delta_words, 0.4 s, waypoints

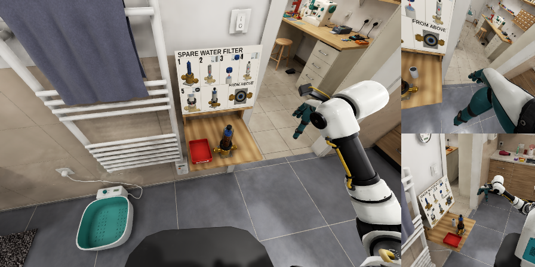R 347 407 402, -16 98 6, 39 1 92, 96, tips 15 -12 123, 21 106 124, 4 106 125, -13 107 122, -28 104 102. Base. Head -3 47. Camera 677, 0 75 66, 100 0 0

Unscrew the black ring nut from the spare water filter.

R right 1 tipaway 0t500500500i500500500m500500500r500500500l500500500 B510600549
